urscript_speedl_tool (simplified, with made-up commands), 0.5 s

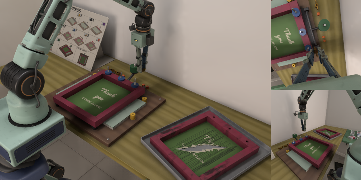R 51 666 1171, 1 100 1, 63 -1 78, 17. Base. Camera 1621, 2 56 83, 100 -3 0

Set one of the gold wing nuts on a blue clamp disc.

speedl(in_tool([0.003, -0.004, 0.000, 0.00, 0.00, 0.00]), a=5)
rq_move(239)
set_base([0.000, 0.000, 0.000])
